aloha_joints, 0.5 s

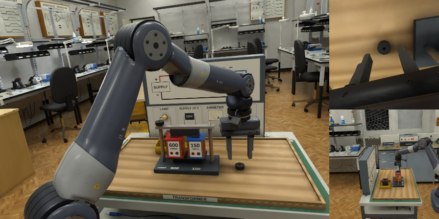R joints 32 42 67 0 71 -48, 511 -278 923, 0 1 -100, -27 96 1, 50. Torso joints 440. Camera -216 -352 1294, 88 38 -27, 37 -92 -10
[0.555, 0.734, 1.169, 0.005, 1.242, -0.832, 0.45, 0.440]

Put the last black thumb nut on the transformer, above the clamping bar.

[0.555, 0.754, 1.189, 0.005, 1.202, -0.836, 0.42, 0.440]
